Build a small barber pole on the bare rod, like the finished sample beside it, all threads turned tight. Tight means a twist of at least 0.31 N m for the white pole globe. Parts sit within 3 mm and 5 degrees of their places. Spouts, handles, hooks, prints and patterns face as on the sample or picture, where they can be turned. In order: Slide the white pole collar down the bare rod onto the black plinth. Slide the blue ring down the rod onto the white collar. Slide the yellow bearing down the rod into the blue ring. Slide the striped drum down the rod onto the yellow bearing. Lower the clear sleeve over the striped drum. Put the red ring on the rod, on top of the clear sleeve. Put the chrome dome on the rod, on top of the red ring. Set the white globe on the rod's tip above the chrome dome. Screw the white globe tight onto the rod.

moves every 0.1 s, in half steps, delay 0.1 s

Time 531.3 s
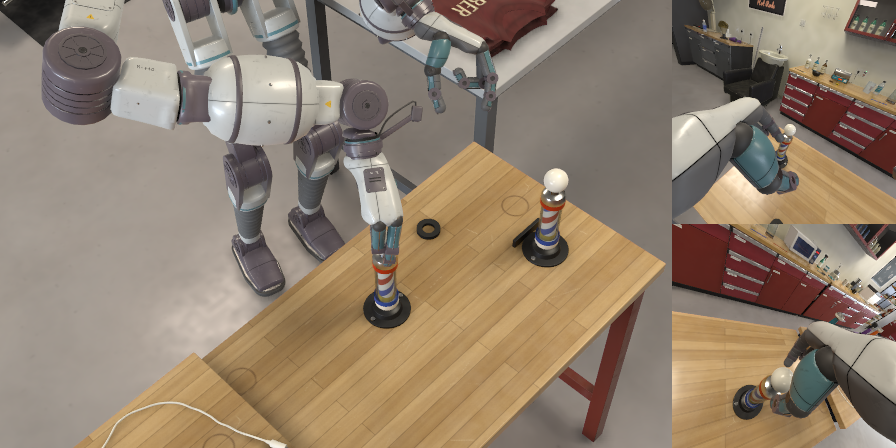C550 R503838521498600499523500403036t521519653i521597655m509554592e389749535 L541813578501571429400500499039t521483653i521401655m509446592e513856698

R498500499502404497500
R500498497502414497500e447468507
R498500499502422497500
R501498498502436497500
R501498498502450497500e497466500
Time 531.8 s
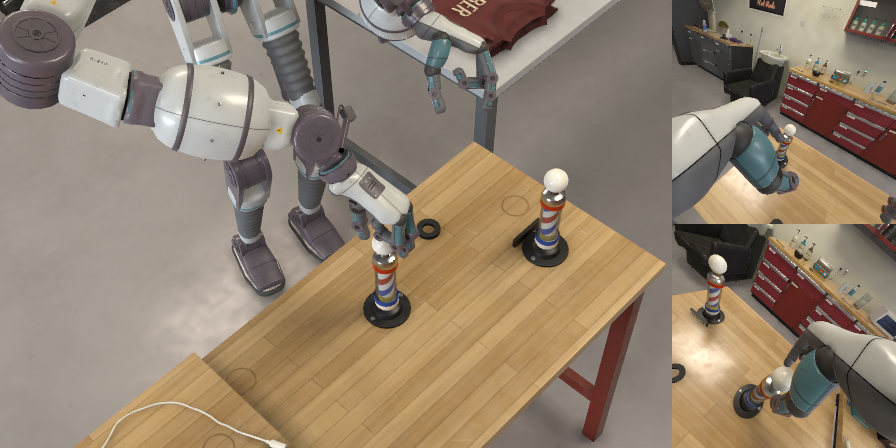C550 R502839521499600499587501451036t521519653i521597655m509554592e373741537 L541813578501571429400500499039t521483653i521401655m509446592e513856698

R501498498502456497500
R501498496501458498500
R501500496501460498500
R501500498501460498500e498526499
R501500498500458500500e489560502
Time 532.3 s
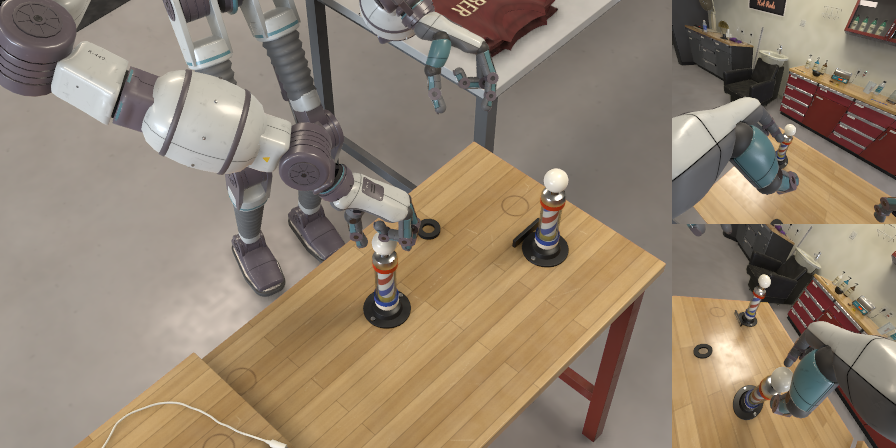C550 R503838521500600499599500489036t521519653i521597655m509554592e374735536 L541813578501571430400500498039t521483653i521401655m509446592e513856698

R498502499502456501500e488578503
R500498497500456500500e496576505
R499502502500450500500e506584505
R503498500500436500500e524594508
R500504500502424501500e550594508
